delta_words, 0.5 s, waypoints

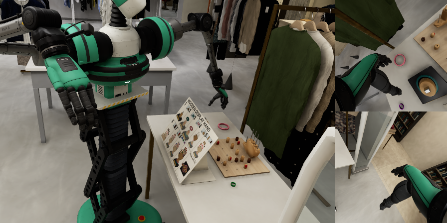R -178 333 563, 0 100 0, 72 0 -69, 96, tips 15 -12 123, 21 106 124, 4 106 125, -13 107 122, -28 104 102. L 391 769 1531, -27 96 1, -93 -26 -26, 88, tips 15 5 124, 21 -99 126, 4 -99 125, -12 -99 122, -27 -97 106. Base. Camera 937, 5 48 88, 100 -10 0

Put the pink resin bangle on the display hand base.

R left 1 up 1 tipaway 0 L right 60 away 20 tipaway 2 ccw 18 tipright 11t500500500i500501500m500500500r500500500l499498500 B500500500
